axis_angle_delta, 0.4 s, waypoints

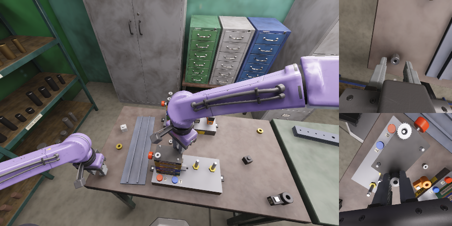R 386 -9 198, -1 0 -100, 69 72 0, 19. L 327 326 47, 0 0 -100, 5 -100 0, 37. Base. Camera 129 6 669, 67 5 -74, 8 -100 0

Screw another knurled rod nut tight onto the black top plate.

right position: 0.0 -0.1 0.0; rotation: -0.02 -0.02 -1.00 24.3; gripper: 0.0
left position: 0.0 0.0 0.0; rotation: -0.17 -0.07 0.98 0.2
base: 0.0 0.0 0.0
